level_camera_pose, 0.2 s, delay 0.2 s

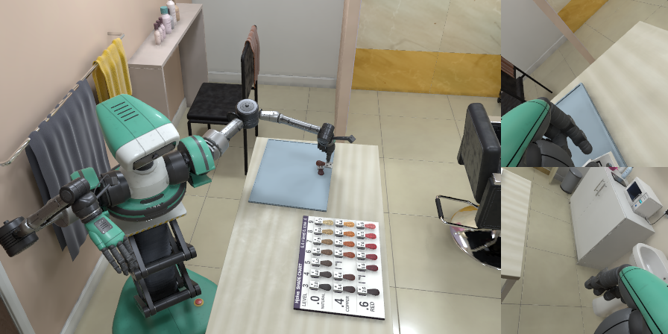R -382 1020 937, 1 100 0, 78 -1 -63, 96, tips 15 -12 123, 21 106 124, 4 106 125, -13 107 122, -28 104 102. L 313 1279 1727, -1 100 0, -24 0 -97, 2, tips 15 -34 123, 16 -60 124, 6 -44 69, -10 -40 61, -21 -40 56. Base. Camera 2191, -1 61 79, 100 2 0
R405755484501600500578499437096t500500500i500500500m500500500r500500500l500500500 L578820682499600500476500403002t500500500i500500500m500500500r500500500l500500500 B500500500

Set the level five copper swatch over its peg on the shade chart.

L578820682499600500477500403003t500500501i499499501m500500506r500499505l500501504
